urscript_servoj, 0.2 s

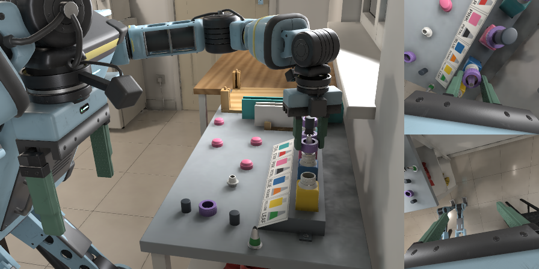R joints 134 72 -72 131 116 -110 65, 340 -314 271, 0 0 -100, 0 -100 0, 110. L joints 123 24 -91 72 93 -90 156, 612 145 133, 0 -1 -100, 95 30 -1, 39. Torso joints 369. Base. Camera 581 -666 515, -23 88 -41, 97 23 -5
servoj([2.3386, 1.2554, -1.2519, 2.2930, 2.0163, -1.9216, 1.1323]) # right
rq_move(0) # right
servoj([2.1423, 0.4150, -1.5938, 1.2633, 1.6277, -1.5740, 2.7205]) # left
rq_move(164) # left
set_torso([0.369])
set_base([0.000, 0.000, 0.0000])

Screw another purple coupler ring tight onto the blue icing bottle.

servoj([2.1362, 0.4098, -1.5948, 1.2569, 1.6237, -1.5695, 2.7182]) # left
rq_move(178) # left
